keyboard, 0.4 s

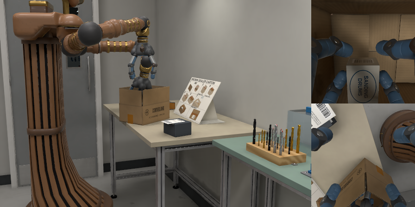R -71 139 1853, 0 100 0, -71 0 70, 132, tips 0 -76 179, 75 0 179, 0 76 179, -75 0 179. L -113 342 2156, -21 96 17, -9 -19 98, 66, tips 0 41 176, 36 0 174, 5 -45 177, -44 5 177. Base. Camera 467, 0 16 99, 100 0 0

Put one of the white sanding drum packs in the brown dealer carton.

L> f57 z4 thumb 0 8 2 index 10 0 3 middle 2 -10 3 ring -10 1 3
